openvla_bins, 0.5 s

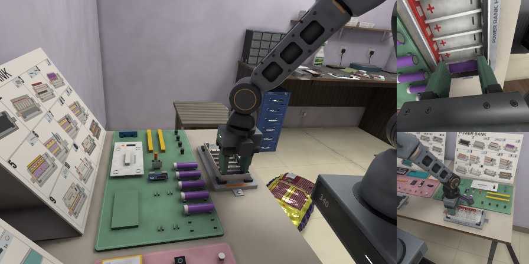R 90 86 627, -9 89 44, 97 -2 24, 46. Base. Camera 1192, 9 -89 -44

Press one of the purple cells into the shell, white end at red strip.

127 136 132 128 128 128 124 128 128 128
